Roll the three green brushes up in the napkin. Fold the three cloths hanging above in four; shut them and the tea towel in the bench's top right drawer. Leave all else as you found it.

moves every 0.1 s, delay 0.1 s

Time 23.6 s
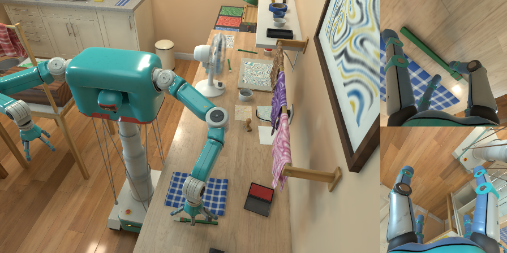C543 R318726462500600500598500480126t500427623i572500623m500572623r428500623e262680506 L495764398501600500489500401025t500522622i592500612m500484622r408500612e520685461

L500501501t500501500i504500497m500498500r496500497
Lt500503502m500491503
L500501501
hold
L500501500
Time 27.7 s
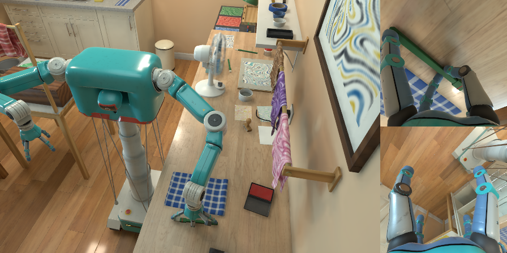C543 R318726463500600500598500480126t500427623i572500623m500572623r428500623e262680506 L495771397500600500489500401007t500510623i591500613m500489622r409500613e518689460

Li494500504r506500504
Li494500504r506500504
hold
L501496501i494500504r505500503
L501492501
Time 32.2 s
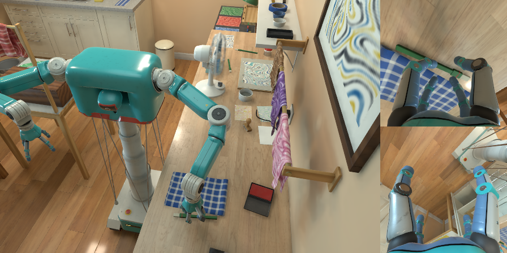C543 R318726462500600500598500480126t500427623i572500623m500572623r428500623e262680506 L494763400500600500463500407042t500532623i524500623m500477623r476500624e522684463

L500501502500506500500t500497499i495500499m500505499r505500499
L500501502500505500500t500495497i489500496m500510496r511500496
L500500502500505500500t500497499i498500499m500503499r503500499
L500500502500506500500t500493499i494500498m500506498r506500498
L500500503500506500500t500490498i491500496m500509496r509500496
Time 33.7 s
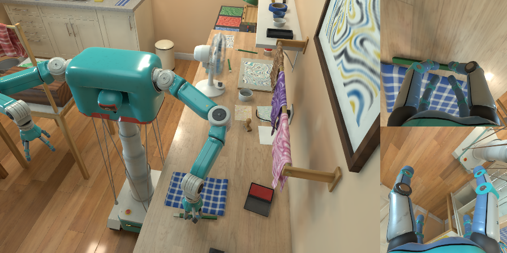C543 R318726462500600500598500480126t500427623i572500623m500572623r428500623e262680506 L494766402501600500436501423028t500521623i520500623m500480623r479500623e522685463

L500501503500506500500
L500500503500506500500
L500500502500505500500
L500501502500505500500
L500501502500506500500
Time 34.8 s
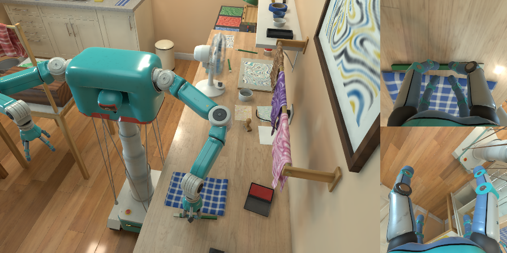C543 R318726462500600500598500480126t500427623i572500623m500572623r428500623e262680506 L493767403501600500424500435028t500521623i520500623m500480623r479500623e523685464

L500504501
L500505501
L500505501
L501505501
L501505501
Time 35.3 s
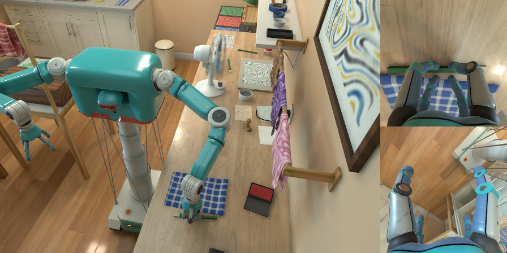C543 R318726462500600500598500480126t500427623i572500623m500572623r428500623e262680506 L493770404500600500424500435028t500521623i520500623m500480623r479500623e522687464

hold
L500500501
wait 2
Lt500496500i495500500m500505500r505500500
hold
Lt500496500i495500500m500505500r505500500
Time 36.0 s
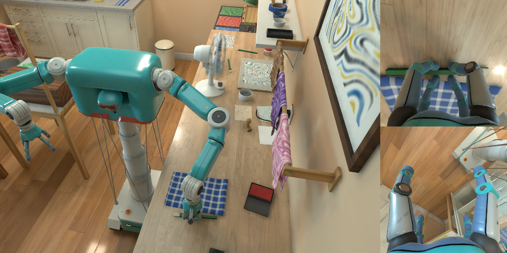C543 R318726463500600500598500480126t500427623i572500623m500572623r428500623e262680506 L493771404501600500424500435024t500519623i518500623m500481623r481500623e522687464

Lt500496500i495500500m500505500r505500500
Lt500499500i499500500m500501500r501500500
Lt500497498i494500497m500506497r506500497
Lt500494496i489500494m500511494r511500494
Lt500492496i486500493m500514493r513500493
hold
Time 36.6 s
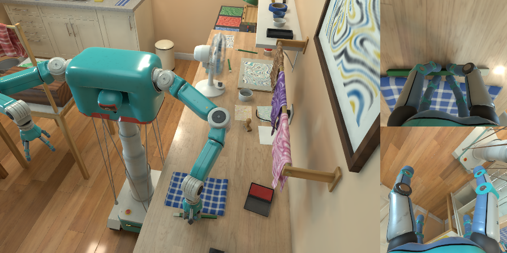C543 R318726462500600500598500480126t500427623i572500623m500572623r428500623e262680506 L494771404501600500424500435017t500515622i515500623m500485622r486500622e522687464

Lm500512494
Lr511500495
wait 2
L500495501
L500492501
L500489500
L500488500
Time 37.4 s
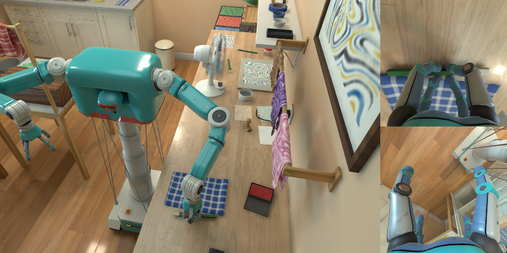C543 R318726462500600500598500480126t500427623i572500623m500572623r428500623e262680506 L493770404500600500424500435016t500515622i514500623m500486622r486500622e522687464

L500485500
L498482500
L498481500
L498482501
L499488501
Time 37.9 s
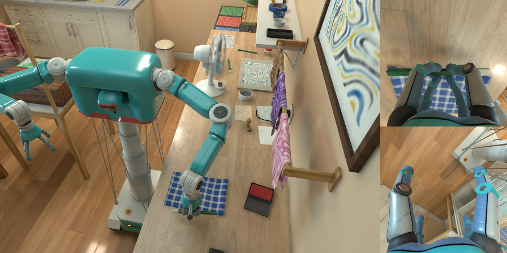C543 R318726462500600500598500480126t500427623i572500623m500572623r428500623e262680506 L493762403501600499424500435016t500515622i514500623m500486622r486500622e523683465

hold
hold
hold
L501481504501501500500
L502464508
L503455509500502500500
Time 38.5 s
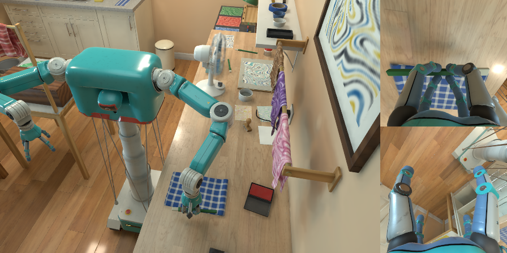C543 R318726462500600500598500480126t500427623i572500623m500572623r428500623e262680506 L493758404500600500424501436016t500515622i514500623m500486622r486500622e524680465

L503456510500502501500
L504457509500502501500
L503457509500502500500
L503456509
L503456509500502500500e504479510
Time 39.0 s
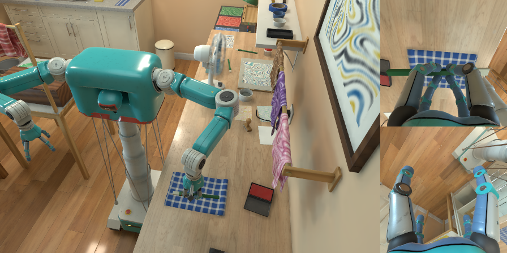C543 R318726462500600500598500480126t500427623i572500623m500572623r428500623e262680506 L494735408500600500421500438016t500515622i514500623m500486622r486500622e529669471

L503457509
L503457509500502500500
L503457509
L503457509500502500500
L503458510501502500500
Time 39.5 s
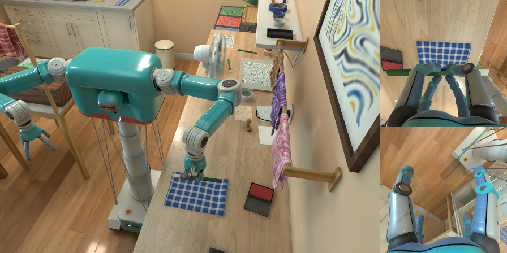C543 R318726462500600500598500480126t500427623i572500623m500572623r428500623e262680506 L496712413500600499420500440016t500515622i514500623m500486622r486500622e531660477

L503458509501502500500
L503457509
L504457509500502500500
L503458509
L503460508500502500500
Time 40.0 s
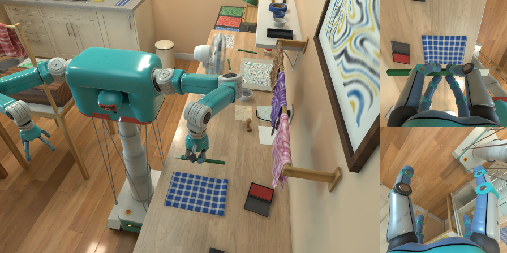C543 R318726462500600500598500480126t500427623i572500623m500572623r428500623e262680506 L498689417500600500418500443016t500515622i514500623m500486622r486500622e531654479

L501475505
L500491503
hold
L501499501
R500498501
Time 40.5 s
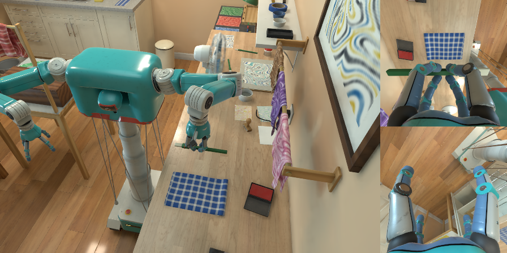C543 R318726462500600500598500480126t500427623i572500623m500572623r428500623e262680506 L498679419500600500417500445016t500515622i514500623m500486622r486500622e530652479

R500494501e500497500 L500495500e500496499
R500487501e500492500 L500487500e500492498
R500480501e501487500 L500479501e500489496
R500474501e501482500 L500474501e499486495
R500473500e501480499 L500473501e499483496
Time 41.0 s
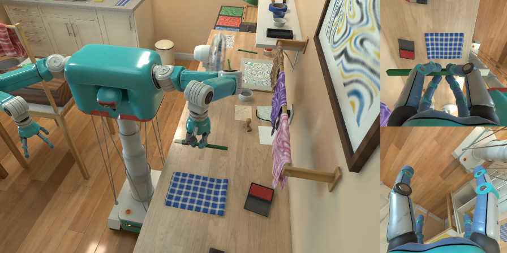C543 R318720463500600500598500480126t500427623i572500623m500572623r428500623e262677506 L498672419500600500417500445016t500515622i514500623m500486622r486500622e530649478

R500475501e501481500 L500475501m501511495r510501495e499483497
R500478501e500482500 L501478501e500484498
R500479501e500482500 L501479501e500484498
R500479501e500483500 L500479501i487501493m501511494r510501495e500484498
R501479501e501483500 L500479501i487501493m501512494r510501495e500483498
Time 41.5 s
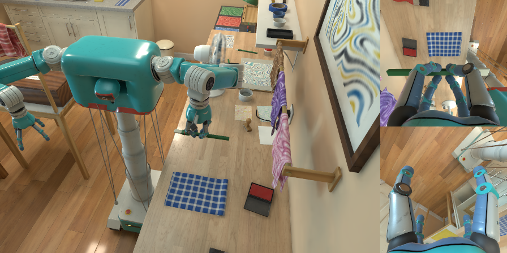C543 R318707463500600500598500480126t500427623i572500623m500572623r428500623e262667506 L498660419500600500417500445016t500515622i514500623m500485623r486500622e530640476

R501481501e501483500 L500481501i487501493m501512494r510501495e501482499
R500486500e500486501 L500486501i487501494m501511495r510501495e502483501
Re500495501 L500493501i487501494m501511495r510501495
R500498501 Li487501494m501511495r510501495
Li487501493m501512494r510501495
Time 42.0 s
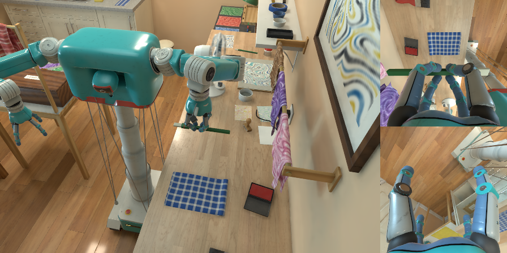C543 R318701463500600500598500480126t500427623i572500623m500572623r428500623e262659506 L498654419500600500417500445016t500515622i514500623m500485623r486500622e530632476

Li487501493m501512494r510501495
Li487501493m501512494r510501495
Li488501493m501512494r510501495
Li488501493m501512494r510501495 B495500501
Li488501493m501512494r510501495 B486500501
Li488501494m501511495r510501495 B477500501
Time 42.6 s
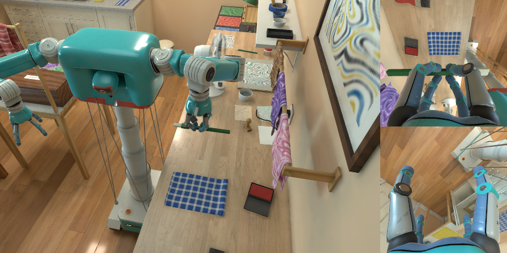C543 R318701462500600500598500480126t500427623i572500623m500572623r428500623e262660507 L499654419500600500417500444016t500515622i514500622m500485622r486500622e531632477

Li488501494m501511494r510501495 B468501500
Li488501494m501512494r510501495 B459501500
Li488501494m501512494r510501495 B452501502
Li488501494m501511495r510501495 B446501504
Li488501494m501511495r510501495 B440501506
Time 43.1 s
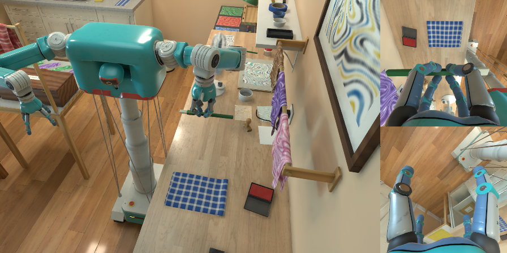C543 R322701481500600500598500481126t500427623i572500623m500572623r428500623e266660524 L503654440500600500417500444016t500515622i514500622m500486622r486500622e535632497

Li488501494m501511495r510501495 B434501508
Li488501494m501511494r510501495 B432501509
Li488501494m501512494r510501495 B430500510
Li488501494m501512494r510501495 B429500511
Li488501494m501511495r510501495 B431501510
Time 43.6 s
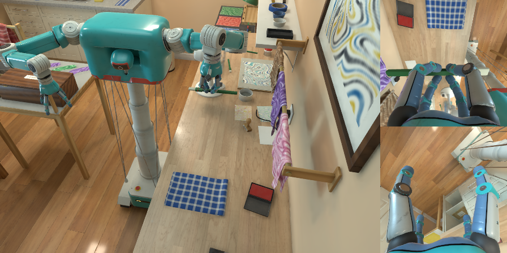C543 R330701514500600500599500483126t500427623i572500623m500572623r428500623e273660556 L511654476500600500418500442016t500515622i514500622m500486622r486500622e542632534

Li488501494m501511495r510501495 B432501510
Lt500493496i488501494m502511494r510501495 B437501510
Li488501494m502512494r510501495 B441501510
Li488501494m502512494r510501495 B448501511
Li488501494m502511495r510501495 B455501511
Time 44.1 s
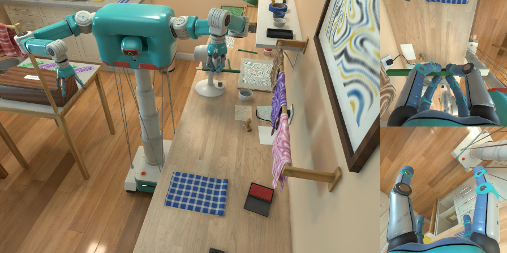C543 R337701547500600500599500485126t500427623i572500623m500572623r428500623e279660588 L519653513500600500419500441016t500515622i514500622m500486622r486500622e548632571

Li488501494m502511495r510501495 B463501511
Lt500493497i488501494m502511494r510501495 B471500511
Li488501494m502512494r510501495 B481500510
Li488501494m502512494r510501495 B491501508
Li488501494m502511495r510501495
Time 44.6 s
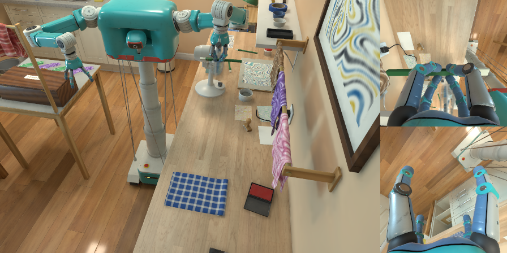C543 R340701564500600500599500486126t500427623i572500623m500572623r428500623e282660603 L523653532500600500420500440016t500515622i514500622m500486622r486500622e551632590

Li488501494m502511495r510501495
Li488501494m502511495r510501495
Li488501494m502512494r510501495
Li488501494m502512494r511501495
Li488501494m502512494r511501495
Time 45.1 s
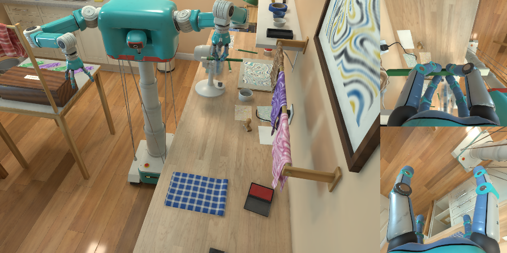C543 R341701563500600500599500487126t500427623i572500623m500572623r428500623e282660603 L524654534500600500421500439016t500515622i514500622m500485622r486500622e552632593

Li488501494m502512494r510501495
Li488501494m502512494r511501495
Li488501494m502512494r511501495
Li488501494m502512494r511501495 B500500500
Li488501494m502512494r511501495 B497500500
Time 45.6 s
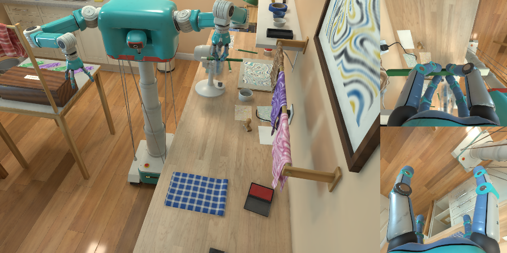C543 R341701563500600500599500487126t500427623i572500623m500572623r428500623e282660603 L524654533500600500421500439016t500515622i514500622m500485622r486500622e552632593

Li488501494m502512494r511501494 B491500499
Li488501494m502512494r511501494 B483500499
Li488501494m502512494r511501494 B475500500
Li488501494m502512494r510501495 B467499502
Li488501494m502512494r510501495 B460499502
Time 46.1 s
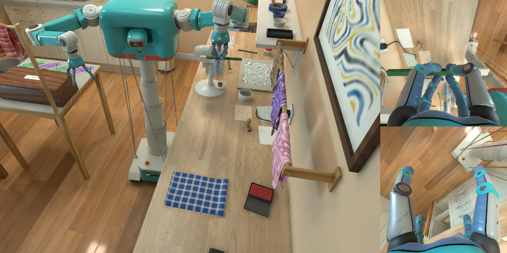C543 R341701570500600500599500486126t500427623i572500623m500572623r428500623e283660611 L523654538500600500420500440016t500515622i514500622m500485622r486500622e552632598

Li488501494m502512494r510501495 B453499500
Li488501494m502512494r510501495 B446499499
Li488501494m502512494r510501495 B441499497
Li488501494m502512494r510501495 B436499496
Li488501494m502512494r510501495 B433499494
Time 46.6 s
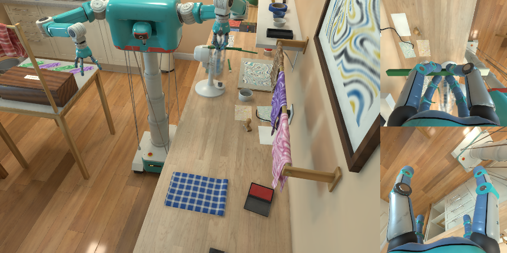C543 R344701597500600500599500486126t500427623i572500623m500572623r428500623e286660638 L527654564500600500420500440016t500515622i514500622m500485622r486500622e555632623

Li488501494m502512494r510501495 B430499493
Li488501494m502512494r510501495 B428499492
Li488501494m502512494r510501495 B428499491
Li488501494m502512494r510501495 B429499490
Li488501494m502512494r510501495 B430499490
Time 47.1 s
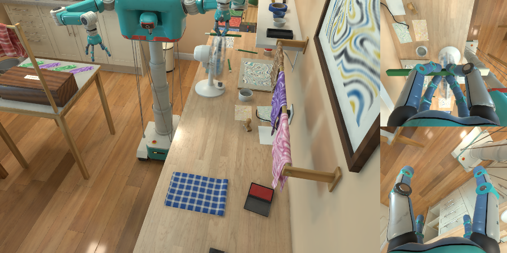C543 R349701635500600500599500484126t500427623i572500623m500572623r428500623e291660677 L531654600500600500419500441016t500515622i514500622m500485622r486500622e560632658

Li488501494m502512494r510501495 B433499490
Li488501494m502512494r510501495 B436499490
Li488501494m502512494r510501495 B440499490
Li488501494m502512494r510501495 B445499490
Li488501494m502512494r510501495 B452499490
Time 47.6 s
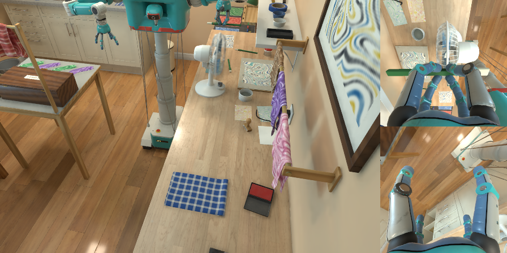C543 R354701672500600500598500482126t500427623i572500623m500572623r428500623e297660714 L535654633500600500418500443016t500515622i514500622m500485622r486500622e565632691

Li488501494m502512494r510501495 B458499490
Li488501494m502512494r510501495 B466499489
Li488501494m502512494r510501495 B474500489
Li488501494m502512494r510501495 B481500489
Li488501494m502512494r510501495 B490499492
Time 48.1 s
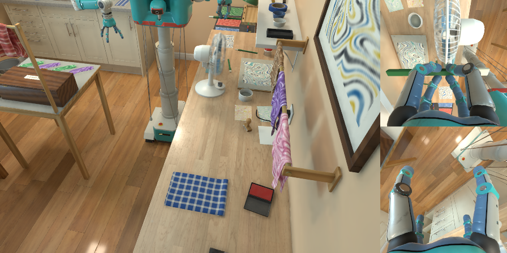C543 R357701693500600500598500482126t500427623i572500623m500572623r428500623e300660736 L538653653500600500418500443016t500515622i514500622m500485622r486500622e568632710

Li488501494m502512494r510501495
Li488501494m502512494r510501495
Li488501494m502512494r510501495
Li488501494m502512494r510501495
Li488501494m502512494r510501495
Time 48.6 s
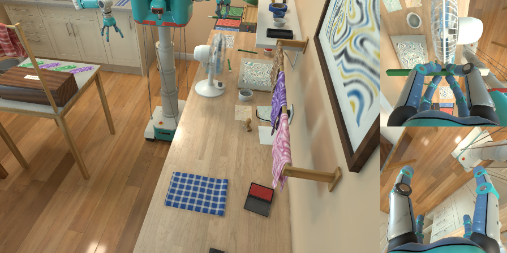C543 R356701696500600500598500480126t500427623i572500623m500572623r428500623e300660740 L536654653500600500417500445016t500515622i514500622m500485622r486500622e568632710

Li488501494m502512494r510501495
Li488501494m502512494r510501495
Li488501494m502512494r510501495
Li488501494m502512494r510501495
Li488501494m502512494r510501495
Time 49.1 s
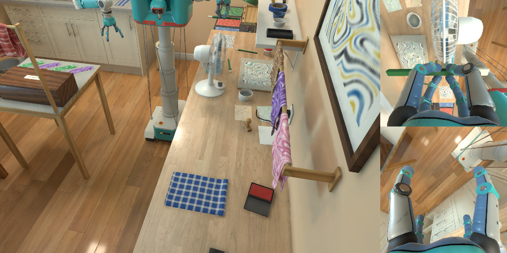C543 R356701696500600500598500480126t500427623i572500623m500572623r428500623e300660740 L536654653500600500417500445016t500515622i514500622m500485622r486500622e568632710

L504499510i488501494m502512494r510501495e506495512 B500500500
L510501526i488501495m502512494r510501495e514487531
L516501538i488501495m502512494r510501495
L518501543i488501494m502512494r510501495
L517501543i488501494m502512494r510501495
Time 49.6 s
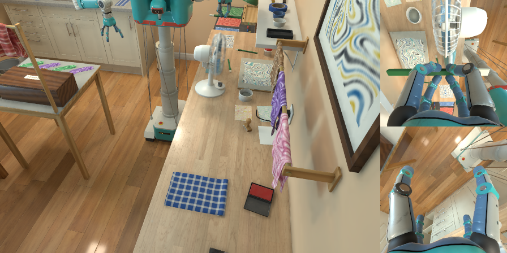C543 R356701696500600500598500480126t500427623i572500623m500572623r428500623e300660740 L540654662500600500417500445016t500515622i514500623m500485622r486500622e573628721

L516501541i488501494m502512494r510501495
L516501541i488501494m502512494r510501495
L516502541i488501494m502512494r510501495
L516502541i488501494m502512494r510501495
L516503539i488501494m502512494r510501495e491489549
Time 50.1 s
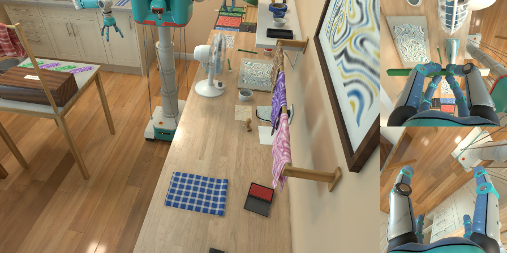C543 R356701696500600500598500480126t500427623i572500623m500572623r428500623e300660740 L549656684500600500417500445016t500515622i514500623m500485622r486500622e575616751

L515506536i488501494m502512494r510501495e491495545
L515511532i488501494m502512494r510501496
L513517526i488501494m502512494r510501496
L510523519i488501494m502512494r510501495
L507530513i488501494m502512494r510501495
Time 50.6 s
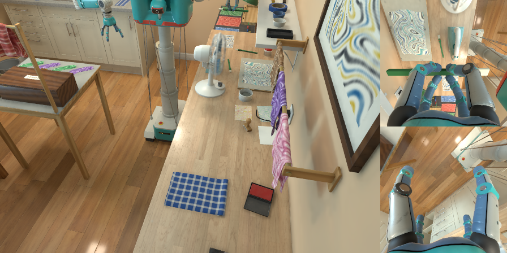C543 R356701697500600500598500480126t500427623i572500623m500572623r428500623e300660740 L557661702500600500417500445016t500515622i514500623m500485622r486500623e569612774

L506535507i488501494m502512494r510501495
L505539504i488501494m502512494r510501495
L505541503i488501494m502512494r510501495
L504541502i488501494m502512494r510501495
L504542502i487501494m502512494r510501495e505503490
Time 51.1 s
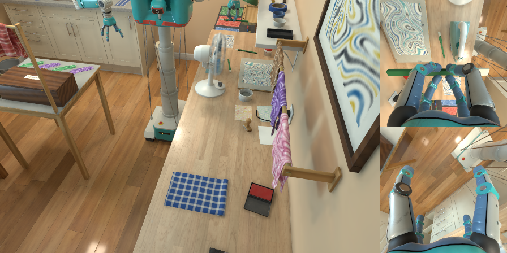C543 R356701696500600500598500480126t500427623i572500623m500572623r428500623e300660740 L560681707500600500417500445016t500515622i514500623m500485622r486500622e568612777

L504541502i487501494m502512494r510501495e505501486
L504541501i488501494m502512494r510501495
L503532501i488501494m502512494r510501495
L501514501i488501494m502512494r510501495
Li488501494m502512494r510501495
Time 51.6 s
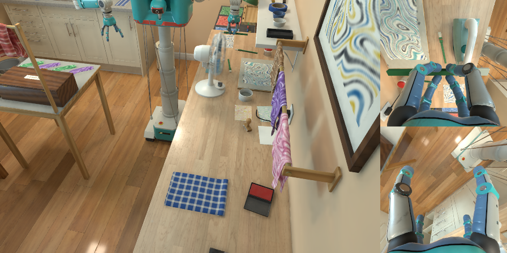C543 R356701696500600500598500480126t500427623i572500623m500572623r428500623e300660740 L562703707499600500416500445016t500515622i514500623m500486622r486500622e571613770

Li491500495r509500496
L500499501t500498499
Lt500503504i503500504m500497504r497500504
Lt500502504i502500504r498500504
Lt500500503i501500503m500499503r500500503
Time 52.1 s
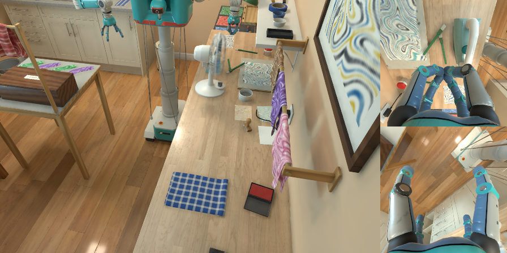C543 R356701697500600500598500480126t500427623i572500623m500572623r428500623e300660740 L562704707500600500417500445005t500510620i507500620m500492620r492500620e571613769

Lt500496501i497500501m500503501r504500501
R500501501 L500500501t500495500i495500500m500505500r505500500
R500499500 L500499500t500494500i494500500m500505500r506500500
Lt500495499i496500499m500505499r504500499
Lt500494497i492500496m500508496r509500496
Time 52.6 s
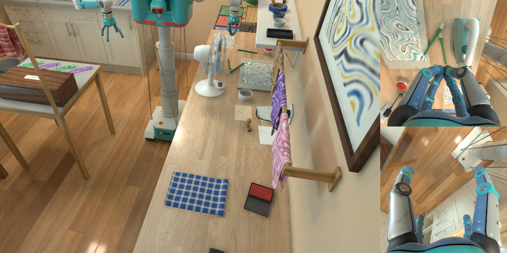C543 R356701697500600500598500480126t500427623i572500623m500572623r428500623e300660740 L562704707500600500417500445003t500508624i507500624m500491624r493500625e571613769

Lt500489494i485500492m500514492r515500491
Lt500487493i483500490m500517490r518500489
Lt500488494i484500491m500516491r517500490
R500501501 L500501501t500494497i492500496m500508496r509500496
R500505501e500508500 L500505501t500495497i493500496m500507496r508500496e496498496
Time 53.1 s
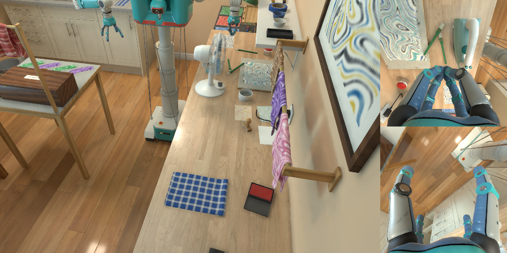C543 R356701696500600500598500480126t500427623i572500623m500572623r428500623e300660740 L562704707500600500417500445000t500507624i506500624m500493624r494500624e571613769

R500511501e500515500 L500512501m500507496e494501493
R500517500e500520500 L500517500e494507493
R500522500e500523500 L500521500e495511492
R500526501e500525500 L501525501r508500495e496514491
R500524501e500524500 L500524501i493500496e497515493
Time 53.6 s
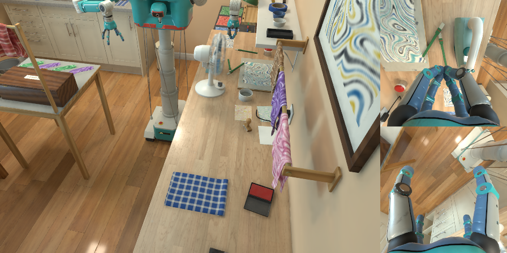C543 R356709696500600500598500480126t500427623i572500623m500572623r428500623e300668740 L562712707500600500417500445002t500507624i506500624m500492624r494500625e569615766

R500521501e500523500 L500521500t500495497e497516495
R501519500e500522500 L500520500m500507496e497517497
R501521501e500523500 L500521500r507500496e498518496
R500520501e500522500 L500519501t500495497e498517497
R500519501e500521500 L500519501e498516497
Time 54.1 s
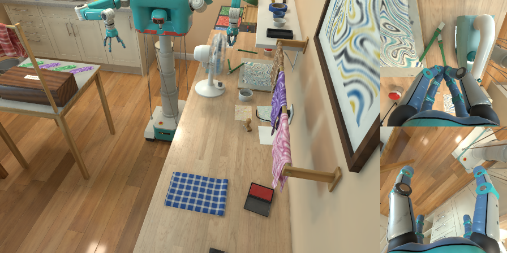C543 R356721696500600500598500480126t500427623i572500623m500572623r428500623e300680740 L562724707499600500417500445002t500508624i506500624m500492624r494500624e567624763

R500517500e500520499 L500518500e497516497
R500520500e500522500 L500520500e497517496
R500520500e500522500 L501519501i494500496e497517497
R500519501e500521500 L500518501e497517498
R500519501e500521500 L500519500e497517497
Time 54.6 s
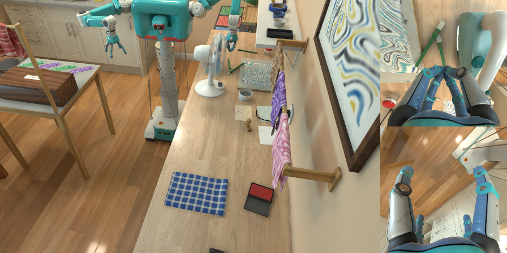C543 R356733696500600500598500480126t500427623i572500623m500572623r428500623e300692740 L562736707499600500417500445002t500508624i506500624m500492624r494500624e566633761

R500520501e500522500 L500521501m500506496e497518496
R500519500e500522499 L501519500t500496497e496517497
R500516500e500520499 L500516500m500506497e495516499
R500510500e500515499 L500510501i494500497e494511500
R500503501e500508499 L500504501e496504499
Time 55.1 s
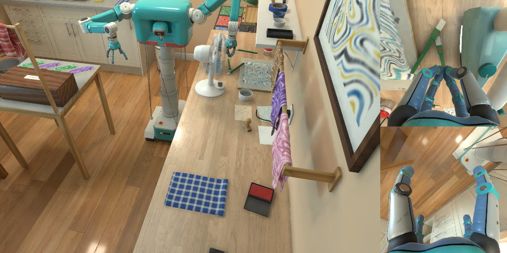C543 R356743696500600500598500480126t500427623i572500623m500572623r428500623e300703740 L562746707499600500417500445002t500508623i506500623m500492623r494500624e564642760

R500500501 Le498500498
Lr506500497
hold
hold
L503503499500493500500t500497498i495500497m500505497r505500497
